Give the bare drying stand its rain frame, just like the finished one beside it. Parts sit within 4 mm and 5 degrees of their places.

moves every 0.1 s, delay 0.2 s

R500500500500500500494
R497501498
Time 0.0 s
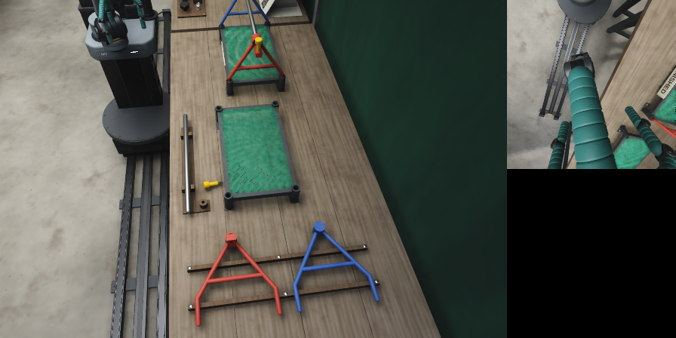C554 R393677525500600500530500595128e366637566

R493502495500499500476
R482504488499496503500
R470506480496490508460
R461507473494482514460
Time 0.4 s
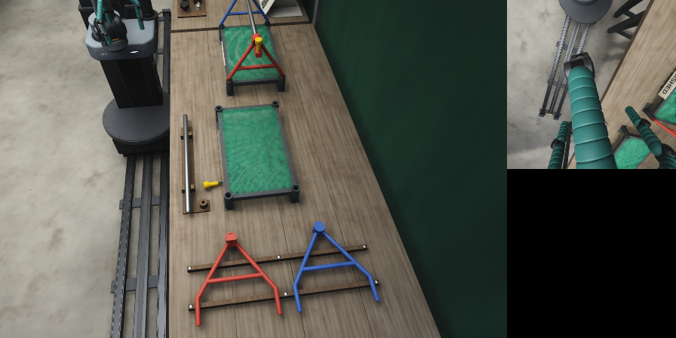C554 R390678524500600500529500596128e365637565

R455507469493474520460
R455505468493469524460
R458502469494467524460
R461501469496466524460
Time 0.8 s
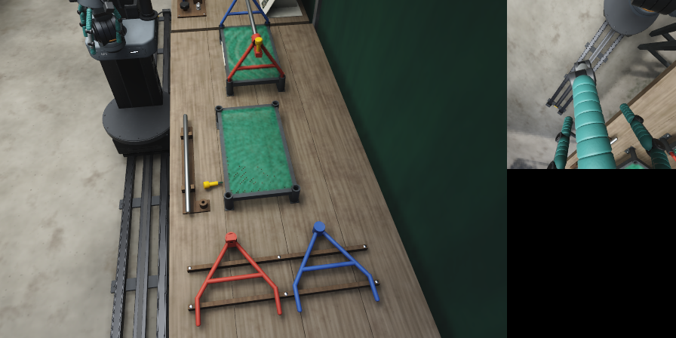C554 R372681511478597488496512599106e362637565

R463501468497465524460
R464501466498464524463
R465500465499464523500
R466502466500469520500
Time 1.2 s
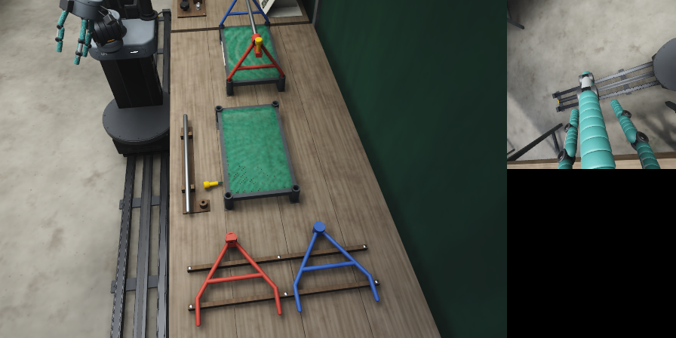C554 R356682497457583465443505582070e357636570

R469504471500478514500
R477504479500487508500
R487502489
R495500495
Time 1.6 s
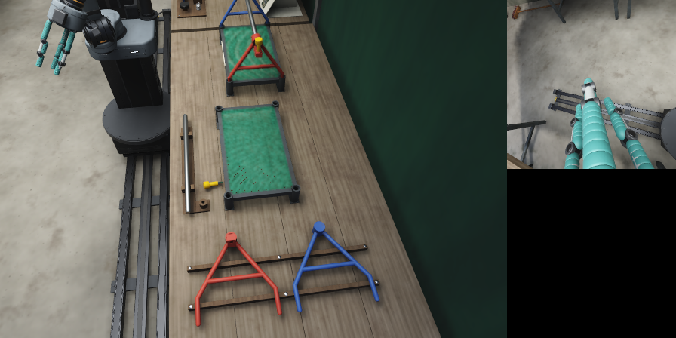C554 R341684483454571447416486553046e348636574

hold
hold
hold
hold
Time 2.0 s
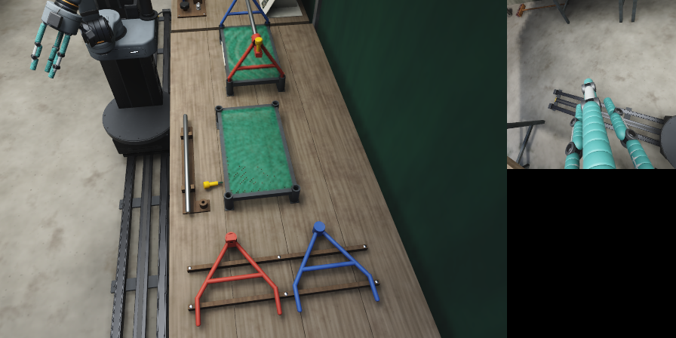C554 R339684481455571446415485551046e346636573

R500499500
R500494500e496494500
R500488500e496487500
R500483500e498482500
R500478500e500480501
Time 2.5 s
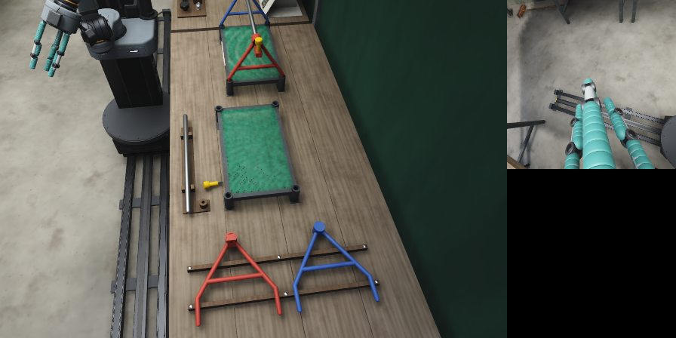C554 R339682481455571445415485551046e345635573

R500473500e501479501
R500475500e500479501
R500480500e499480501
R500481500e499480501
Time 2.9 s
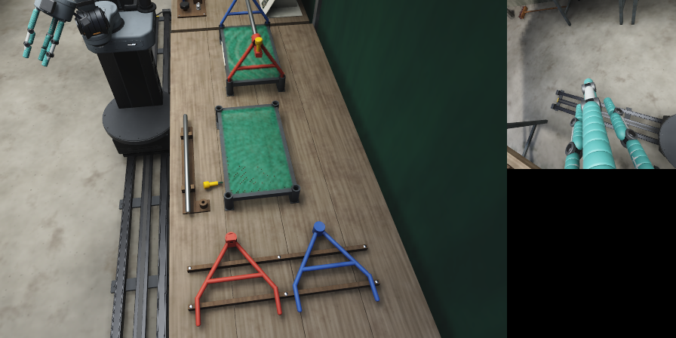C554 R339671481455571445415486551047e345627573

R500480500e500480501
R500480500e500480501
R500480500e499480501
R500482500e499480501
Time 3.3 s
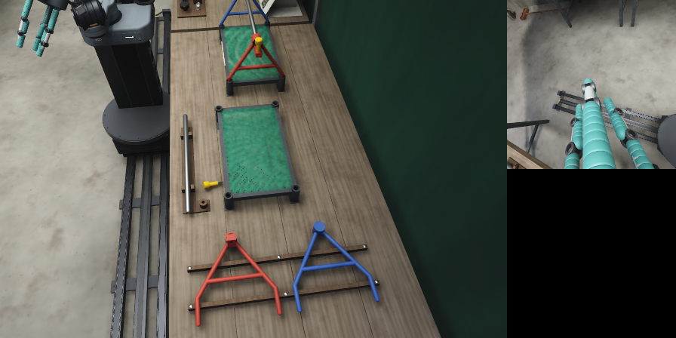C554 R339662481455571445415485551046e345618573

R500480500e500480501
R500480500e500480501
R500480500e499480501
R500481500e499480501
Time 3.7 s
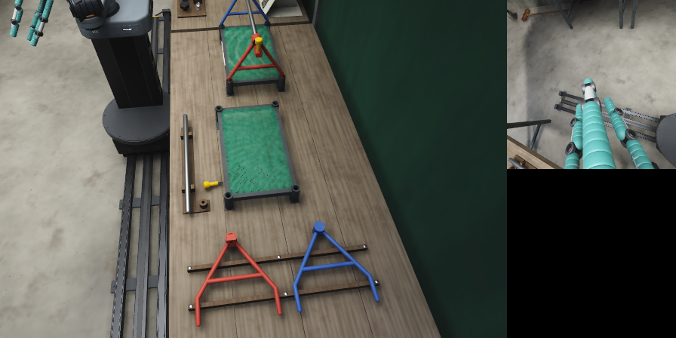C554 R339653481455571445415485551046e345609573

R500479500e500480501
R500481500e500480501
R500485500e499480501
R500491500e499484501
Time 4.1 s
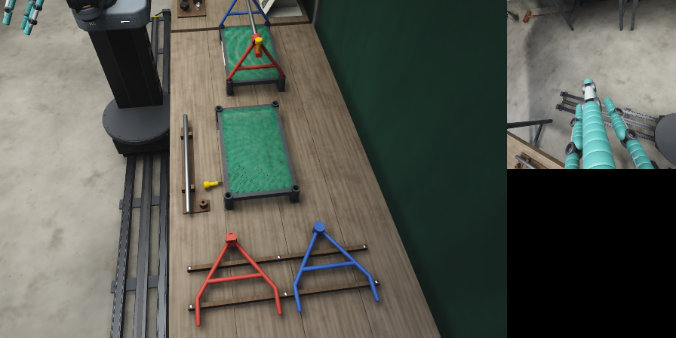C554 R339644481455571445415485551046e345600573

R500496499
hold
hold
hold
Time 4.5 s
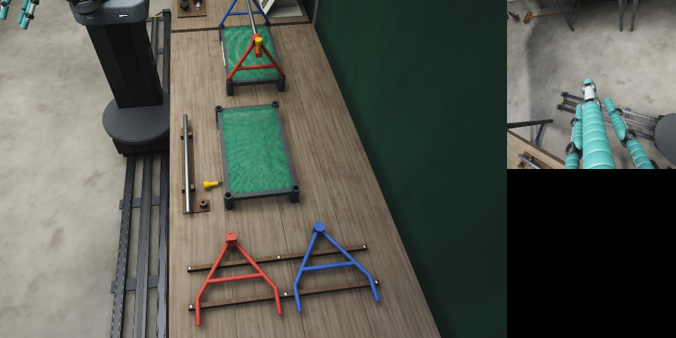C554 R339641481455571446415485551047e345593573

hold
B501500501
B503500504
R500500500 B507500509
B511500514
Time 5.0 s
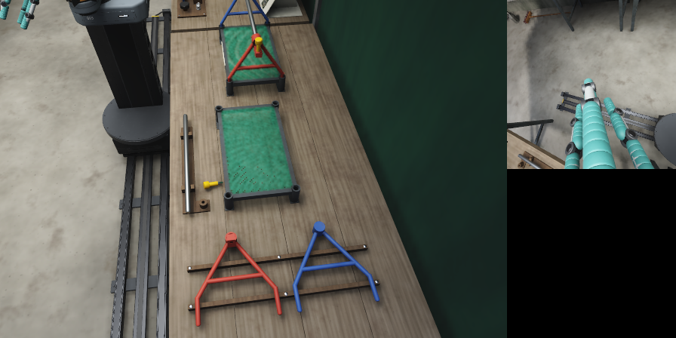C554 R340641481455571445415485551047e345594573

B514500518
B518499522
B522499526
B525499530
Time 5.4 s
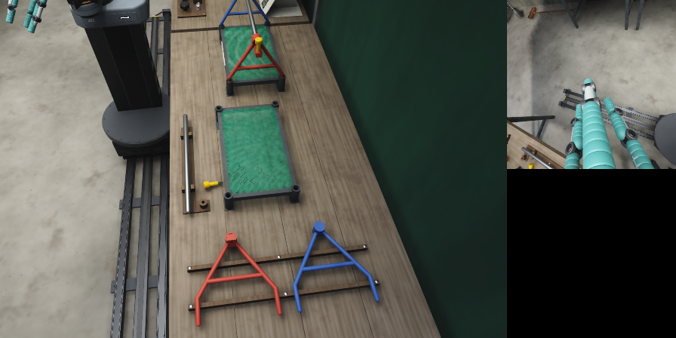C554 R347641476458571443413485547047e348594569

B529498534
B533497538
B537495541
B540493545
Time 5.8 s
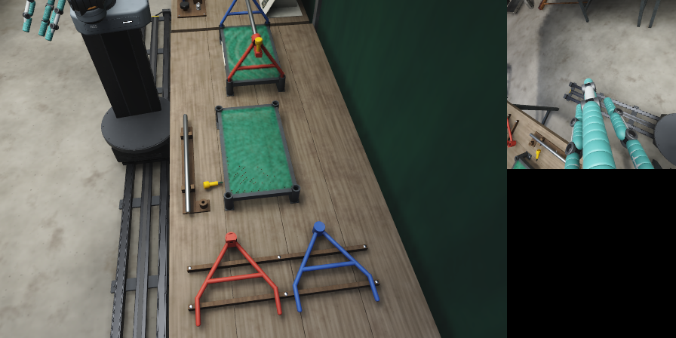C554 R363641465463571439409485538046e354594559

B544491548
B548489551
R500501499500499500500 B551486554
B554483557
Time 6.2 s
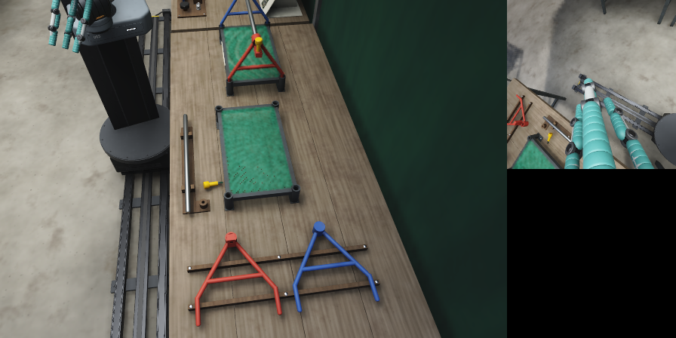C554 R385641451472571435404485525047e363594543

B556480559
R501499500 B558475561
R501500499 B559472562
B560468564
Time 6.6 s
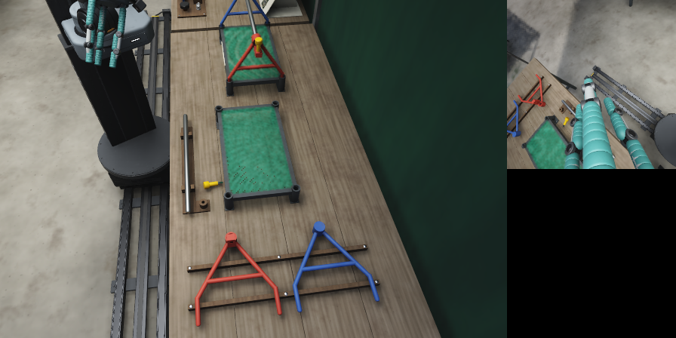C554 R413641435485571431401485507046e374594522

B560464565
B560460567
B558456567
B556454567
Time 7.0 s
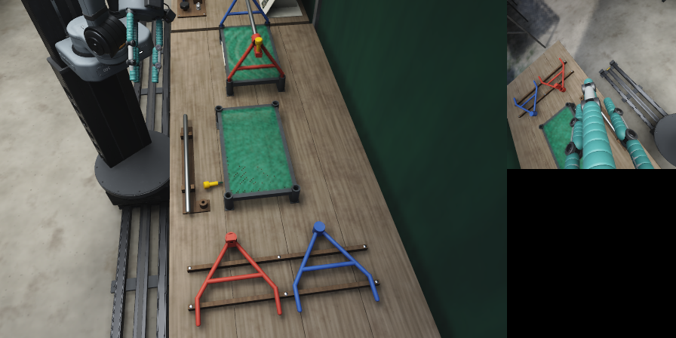C554 R441641420499571429402485487046e387594499

B554450567
B551448567
B547447566
B543445565
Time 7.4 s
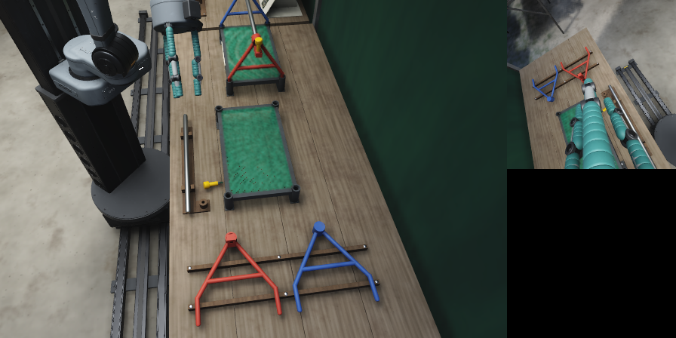C554 R467641408513571430407485467046e398594474

B539444564
B535444563
B532446561
B527447560
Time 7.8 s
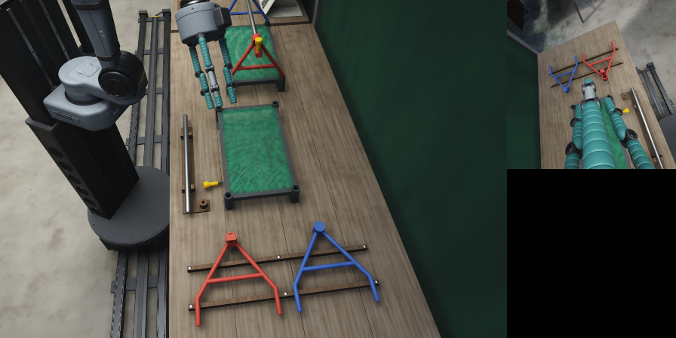C554 R487641401527571435415485449046e408594452

B523447558
B520450554
B516453552
B512457549
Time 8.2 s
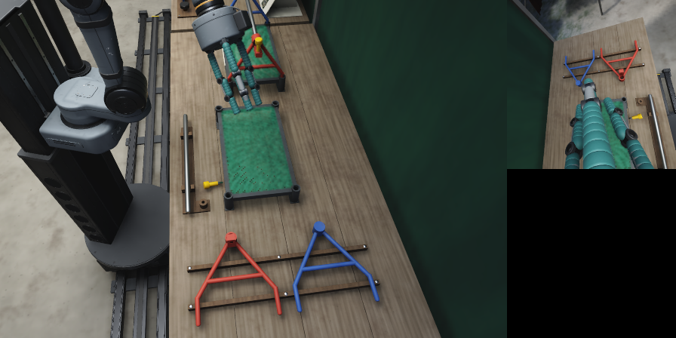C554 R501641399539571441426485434047e415594434

B510460546
B508463543
B506466540
B505470536
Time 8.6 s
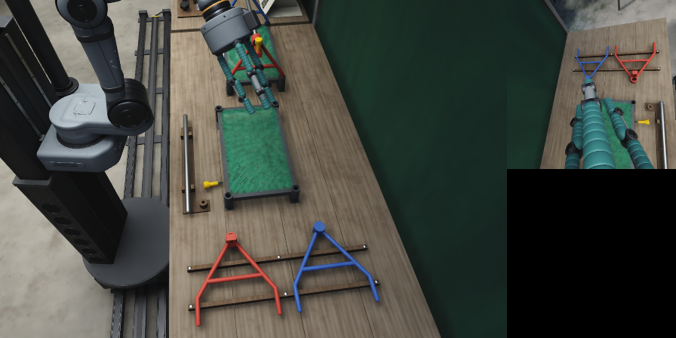C554 R509641401547571447437485424046e419594422

B503474532
B501477528
B501481524
B501485519
